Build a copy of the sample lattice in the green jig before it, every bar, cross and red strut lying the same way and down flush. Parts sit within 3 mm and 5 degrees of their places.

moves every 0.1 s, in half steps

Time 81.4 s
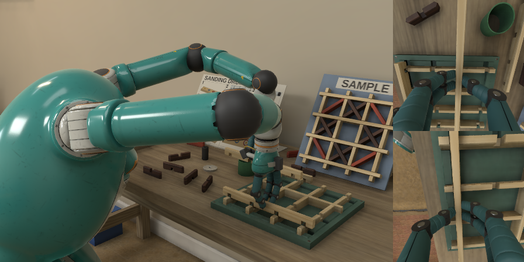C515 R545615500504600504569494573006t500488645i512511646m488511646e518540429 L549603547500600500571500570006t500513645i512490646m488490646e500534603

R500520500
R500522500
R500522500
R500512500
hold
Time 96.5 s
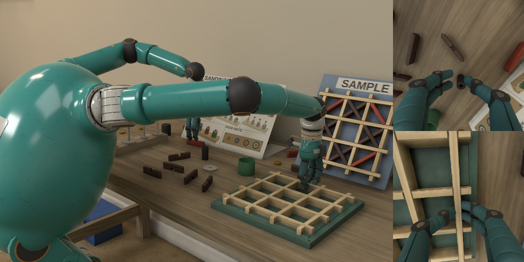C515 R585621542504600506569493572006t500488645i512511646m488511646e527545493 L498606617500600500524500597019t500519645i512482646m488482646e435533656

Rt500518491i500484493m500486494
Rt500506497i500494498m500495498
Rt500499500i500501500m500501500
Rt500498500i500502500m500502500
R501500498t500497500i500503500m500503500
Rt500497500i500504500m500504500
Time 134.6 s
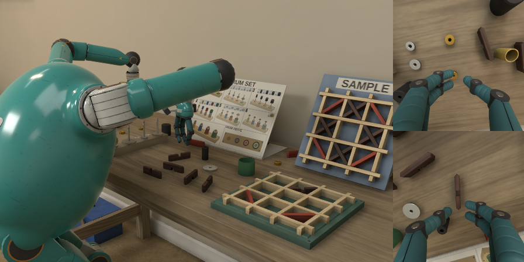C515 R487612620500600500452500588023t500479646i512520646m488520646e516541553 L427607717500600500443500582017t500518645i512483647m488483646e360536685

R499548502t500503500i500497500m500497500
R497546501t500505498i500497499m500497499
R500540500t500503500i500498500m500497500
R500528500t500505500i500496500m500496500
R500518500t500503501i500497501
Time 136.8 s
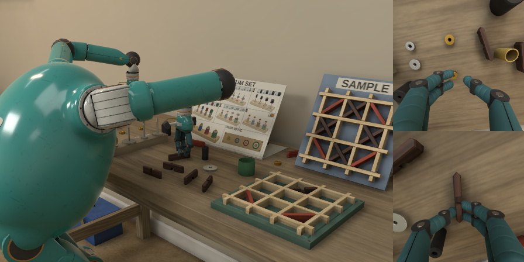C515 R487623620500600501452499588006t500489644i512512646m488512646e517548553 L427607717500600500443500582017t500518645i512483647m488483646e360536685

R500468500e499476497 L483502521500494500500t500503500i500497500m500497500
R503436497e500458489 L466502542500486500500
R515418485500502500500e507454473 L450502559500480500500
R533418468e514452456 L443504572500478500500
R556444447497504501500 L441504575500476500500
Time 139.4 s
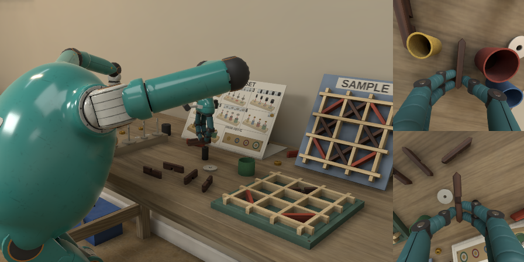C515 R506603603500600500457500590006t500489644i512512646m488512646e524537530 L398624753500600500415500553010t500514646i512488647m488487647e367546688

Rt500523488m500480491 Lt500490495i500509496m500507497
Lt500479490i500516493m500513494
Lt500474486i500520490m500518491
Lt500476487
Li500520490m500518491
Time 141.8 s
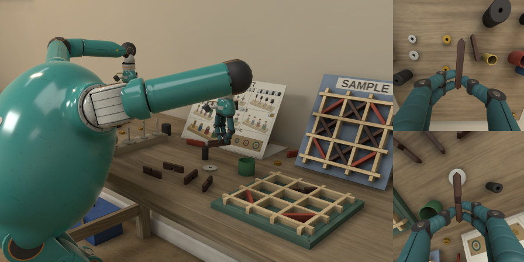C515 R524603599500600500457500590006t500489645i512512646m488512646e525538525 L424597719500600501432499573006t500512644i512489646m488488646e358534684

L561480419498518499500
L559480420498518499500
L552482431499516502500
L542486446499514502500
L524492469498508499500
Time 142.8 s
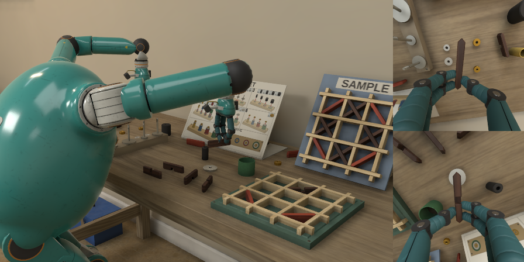C515 R524603599500600500457500590006t500489645i512512646m488512646e525538524 L440591698500600500445500584006t500512644i512489646m488488646e366533685

B505492491
B509487484
R503502497499498502500 B512481477
B515476471
B518472466
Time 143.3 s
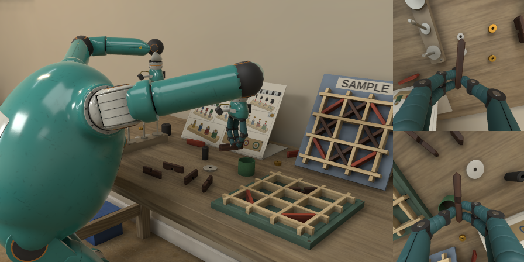C515 R536603586500600500462500593006t500489645i512512646m488512646e532538512 L459591690500600500451500587006t500512644i512489646m488488646e384533683

B520469462
B521467459
B522465456
B522463455
B522463455
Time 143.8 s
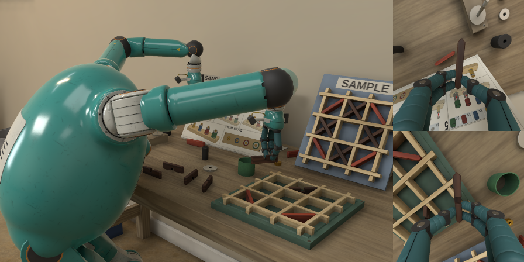C515 R560603554500600500478500597006t500489645i512512646m488512646e545538481 L501591669500600500466500594006t500512644i512489646m488488646e426533674

B522465457
B521467459
B519469462
B517472466
B515477471
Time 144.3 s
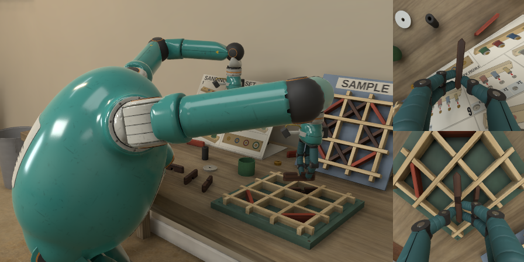C515 R578603519500600500493500600006t500489645i512512646m488512646e552538450 L537591642500600500480500598006t500512644i512489646m488488646e464533658

B512481477
B509486483
B506492489
hold
hold
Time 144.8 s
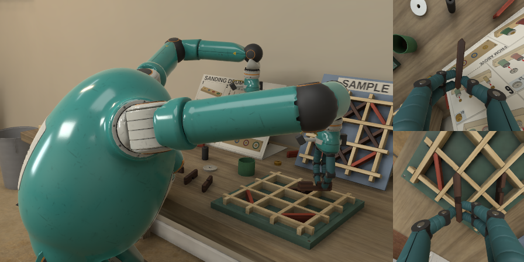C515 R584604505499600500499500600006t500489645i512512646m488512646e553538438 L550591631500600500486500599006t500512644i512489646m488488646e478533651

hold
hold
hold
hold
hold
R500502500
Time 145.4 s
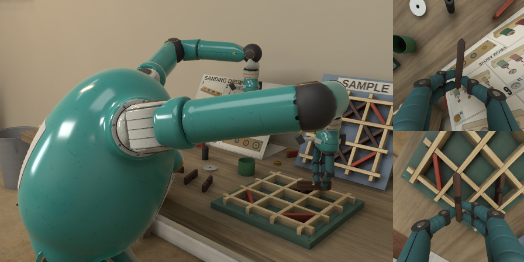C515 R583603506500600500498500600006t500489645i512512646m488512646e553538438 L550591631500600500486500599006t500512644i512489646m488488646e477533651

R504518502506500500500 Lt500478488m500519491
R505534504513498501500
R507540505515498500500
R507538505515500500500
R504524502509500499500
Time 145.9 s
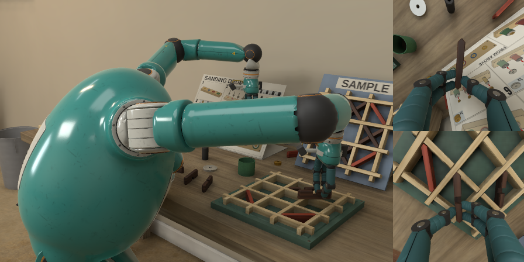C515 R585611507499599510498490599006t500489645i512512646m488512646e553544435 L550591631500600500486500599006t500512644i512489646m488488646e477533651

hold
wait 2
R500500500
R499500502
Rt500522489i500481491m500480490
hold
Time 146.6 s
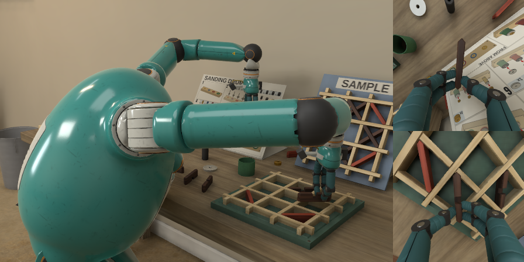C515 R585612507500599511498489599006t500489645i512512646m488512646e553544434 L550591631500600500486500599006t500512644i512489646m488488646e477533651

hold
R500508500
R498514499503498499500
R499516497
R501514498
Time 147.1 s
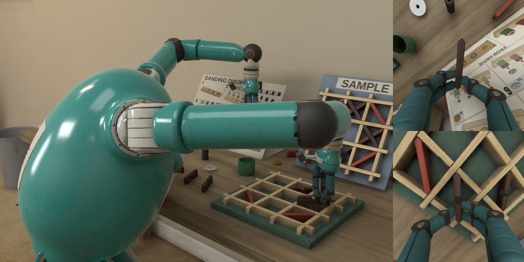C515 R585615507500599512497488599006t500488645i512511646m488511646e553546433 L550591631500600500486500599006t500512644i512489646m488488646e477533651

R500514500
R499512502
hold
hold
hold
Rt500512495i500491496m500490496
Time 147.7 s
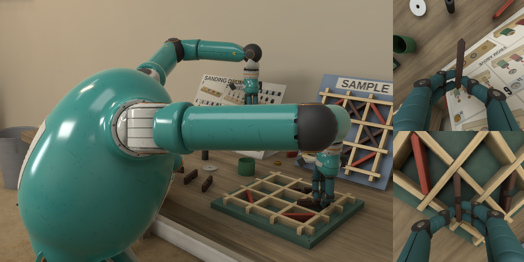C515 R585617507500599513497487599006t500488645i512511646m488511645e553547434 L550591631500600500486500599006t500512644i512489646m488488646e477533651

R503500499t500501500i500499500m500499500
Rt500499500i500501500m500501500
Rt500498500i500503500m500503500 L502500494500502500500
R500498500t500498499i500503500m500503500 L508504469500512500500
R500496500 L516506440500524500500
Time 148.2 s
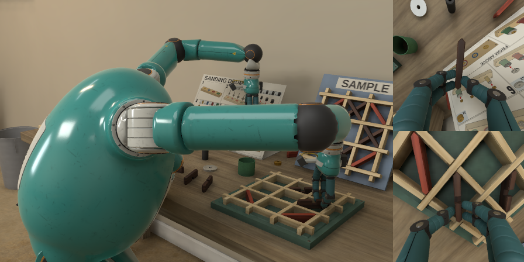C515 R585617507500599512497488599012t500485645i512514646m488514646e553547434 L550592628500600500490500599006t500512644i512489646m488488646e479533651

R500482500 L523508417500532500500
R497470497497500501500t500498500i500501500m500501500 L529510404500536500500
R478478485487500499500i500501500m500501500e497476501 L529510402500538500500
R463494474479500498500i500501500m500502500e496474500 L528510401500538500500e566498466
R472508480484500498500t500499500 L528508401498538499500e565496462
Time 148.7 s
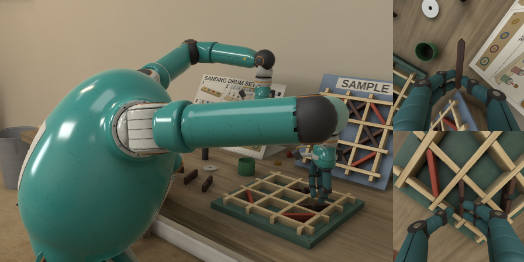C515 R581613504501600504497496600016t500483645i512516646m488516646e552542433 L558594603500600501523499597006t500512644i512489646m488488646e495533644

R490518492494500500500i500501500 L528508399498538499500e569494453
R499526497 L528512401499536502500e571504449
R500520500 L528508401500536500500e568504444
R499510502 L528508401498538499500
R500498500i500501501m500500501 L528510401498538499500
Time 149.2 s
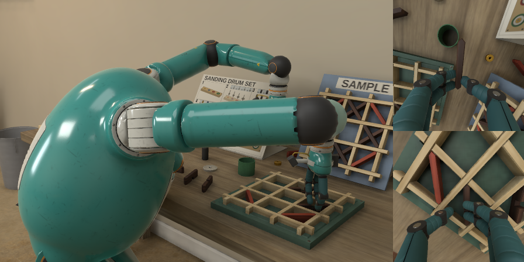C515 R579617503501600501497499600017t500482645i512516646m488516646e553544434 L565597575500600500556500583006t500512644i512489646m488488646e514533630

R499474497 L528510401500538500500
R498448488500498500500 L528510401500538500500
R488450454500496500500 L528508401499538497500
R479470418499494502500 L528510401499538497500
R475486397499492502500e451486415 L528510399500538500500
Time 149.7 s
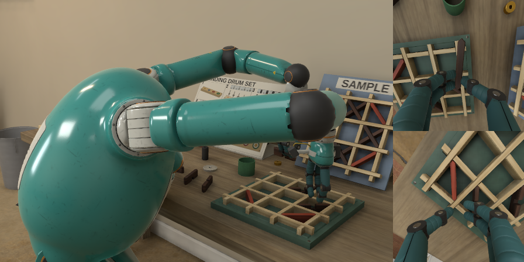C515 R577608493501600501494499600018t500482645i512517647m488517647e548539424 L573600548500600500582500557006t500512644i512489646m488488646e529537609

R474494394499492502500e442488414 L528510399500538500500
R473496396499494502500e437488420 L528508401498538499500
R473496396497494501500 L527510403498538499500
R475496397497492501500 L527508403501538498500
R474498399499492502500 L527510403501536498500
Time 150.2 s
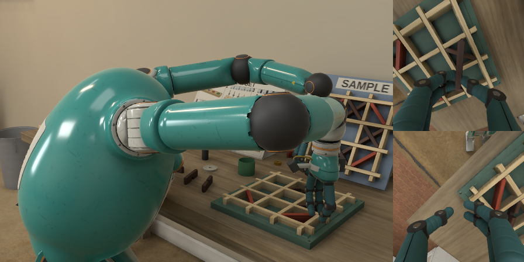C515 R570606464500600500487500599018t500482645i512517647m488517647e530537402 L581602521499600500597501524006t500512644i512489646m488488646e537541581

R478496411499494502500 L525508413498532499500
R482496428499496502500 L521506428498528499500
R490500461 L512504460501516498500
R496500488
L502500501
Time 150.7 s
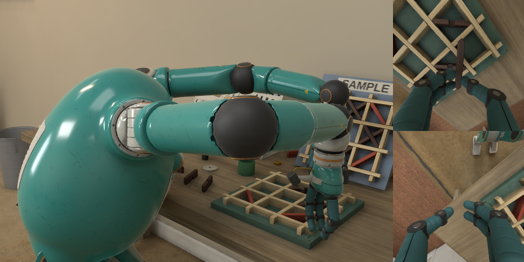C515 R567606448500600500483500599018t500482645i512517647m488517647e518536394 L585604505500600501600500504006t500512644i512489646m488488646e536545562

R501500503 L501500503498500499500
L500500500
B499499500
B495495502
B488488504
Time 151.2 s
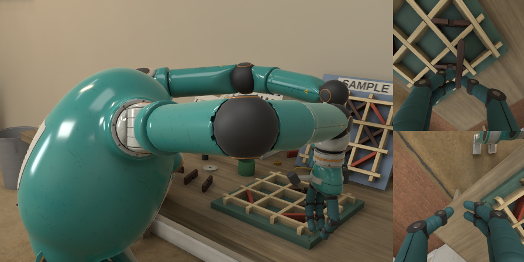C515 R566606448499600499483500599018t500482645i512517647m488517647e518536393 L585604505500600500600500504006t500512644i512489646m488488646e536545562

B483481506
B483481506
B488487504
hold
hold
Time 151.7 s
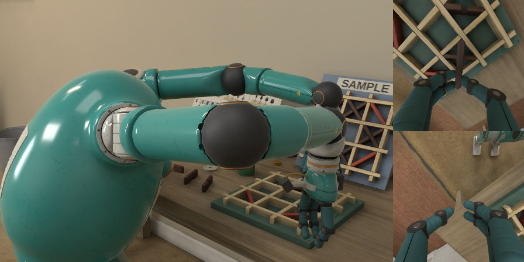C515 R561606441500600500482500598018t500482645i512517647m488517647e514536385 L579603498500600500600500505006t500512644i512489646m488488646e529545555

hold
hold
hold
hold
hold
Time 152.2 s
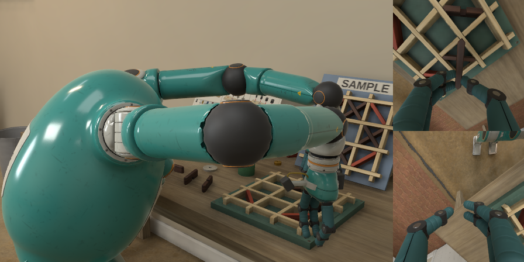C515 R562606442500600500482500598018t500482645i512517647m488517647e514536386 L579604499500600500600500506006t500512644i512489646m488488646e530545555

L500530500502500505500
L500556500503502508500
L500552500502502505500t500479489m500520490
L502532501501500503500
L499522502
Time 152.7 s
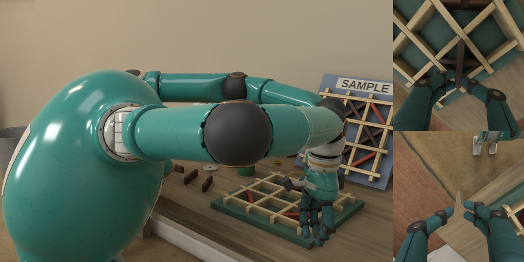C515 R562606442499600500482500598018t500482645i512517647m488517647e514536386 L580614499495600501600505505006t500512644i512489646m488489646e530551551

L498518499
L500516500
L500514500
L500508500
hold
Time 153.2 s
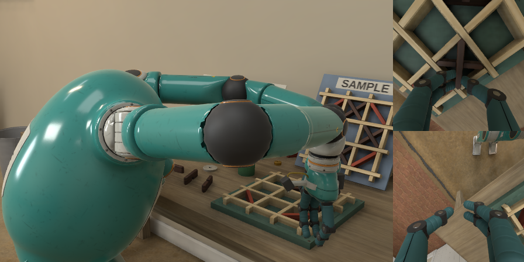C515 R562606442500600500482500598018t500482645i512517647m488517647e514536386 L579617499495600501600505505006t500512644i512489646m488489646e530553551

hold
L501502498t500489495i500511496m500510496
Lt500499500i500501500m500501500
Lt500501500i500499500m500499500
L500500500t500502500i500497500m500497500
Lt500502499m500496500
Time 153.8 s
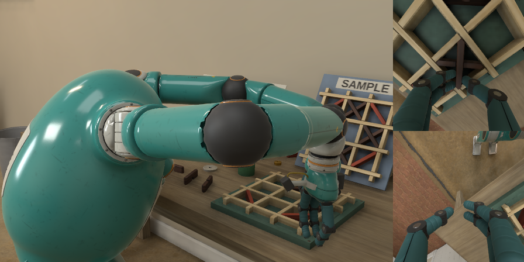C515 R562606442499600500482500598018t500482645i512517647m488517647e514536386 L579617499495600501600505505010t500514645i512487647m488487646e530553551

L501496498
L501484498
L503474503i500499500m500499500
L516480528498502495500t500501501i500498500
L526494547495506491500m500499501
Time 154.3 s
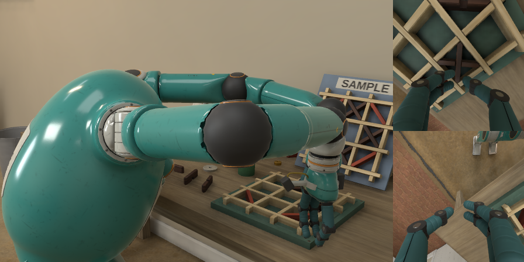C515 R562606442500600500482500598018t500482645i512517647m488517647e514536386 L581613501497600501600503504014t500516644i512485647m488484646e530550554

L520510536t500502501i500498500
L506518511
L501520498
L500518500
L499512502
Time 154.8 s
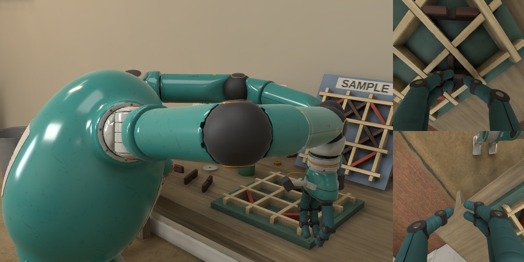C515 R562606442500600500482500598018t500482645i512517647m488517647e514536386 L584617505499600499600501502017t500517645i512483647m488483647e531552558

R498500506500498500500t500497501i500502500m500503500 L499502502
R486500529500492500500 L500478504500502500500m500499500
R472500558500484500500 L497450514500506500500
R460498581500478500500t500499500 L483450547500516500500
R453500593500474500500 L471472581500528500500
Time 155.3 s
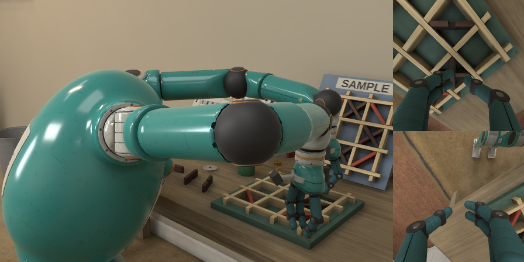C515 R556606453500600500471500596023t500480646i512519647m488520647e519536389 L582609510500600499600500496018t500518645i512483647m488483647e531547565

R451500599500474500500 L465490600500534500500
R451500599502474501500e559496557 L463496601500536500500
R450500596502472501500 L463496601499536502500
R450500596500472500500 L463498601501536503500
R449500598500472500500 L463500601502536501500
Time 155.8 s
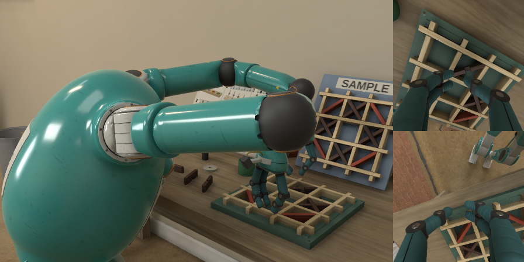C515 R542606479500600499447501585023t500480646i512519647m488520647e536537406 L572608538500600500593500463018t500518645i512483647m488483647e525545597

R451500599502474501500 L465498600500536500500
R451500599502474501500e550496605 L465498600499534502500
R449500598502472501500 L464500600501534503500
R450500596502472501500 L464500600502536501500
R450500596500474500500 L463498601502536501500e437490569
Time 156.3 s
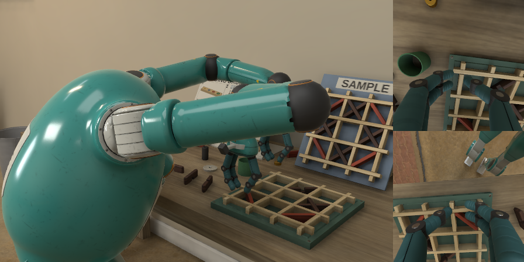C515 R528606506500600500427500568023t500480646i512519647m488520647e549537436 L562607566500600500575500434018t500518645i512483647m488483647e510544621

R451500599500474500500 L463496601500536500500e433486563
R449500598502472501500 L463498601500536500500
R450500596502472501500e494502614 L464500600501534503500
R452500597502472501500e484496612 L464498600501534503500
R452500597503474499500 L464498600500536500500
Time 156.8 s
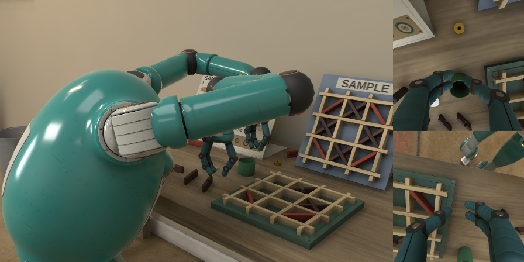C515 R513606533500600499412500547023t500480646i512519647m488520647e549537469 L551607593500600500549500413018t500518645i512483647m488483647e490541636

R451502594503474499500 L464498598500536500500
R457500584500476500500 L469498587500532500500
R466500568500480500500 L476500570502524501500
R480500537 L486500540502514501500
R494500510 L495500513
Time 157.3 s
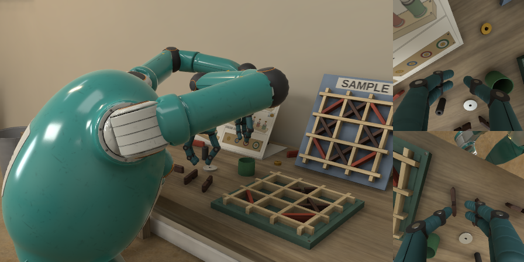C515 R503606553500600499404500530023t500480646i512519647m488520647e542539490 L544607614500600500526500403018t500518645i512483647m488483647e475540643

R500500500502500501500
hold
B501501500
B507505500
B517511500
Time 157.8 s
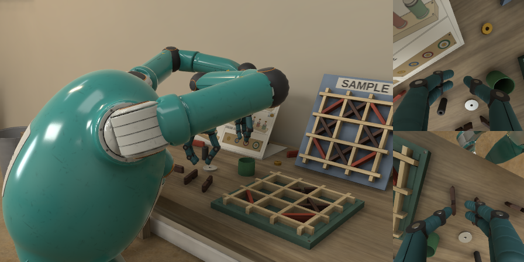C515 R503606554500600500404500530023t500480646i512519647m488520647e543539491 L544606615501600500526500403018t500518645i512483647m488483647e476540644

B524515500
B521513500
R502500501
hold
hold
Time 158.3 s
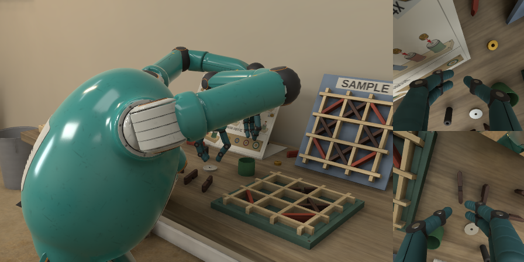C515 R511606560500600500404500530023t500480646i512519647m488520647e550539497 L552607621500600500526500403018t500518645i512483647m488483647e483540650

hold
hold
hold
hold
hold
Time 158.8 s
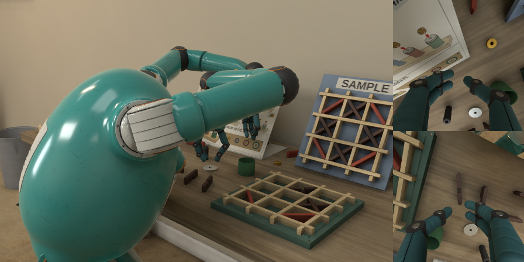C515 R510606560500600500404500530023t500480646i512519647m488520647e549539497 L551607621500600500526500403018t500518645i512483647m488483647e482540650

hold
R500504500
R498522499
R496542498
R494552498
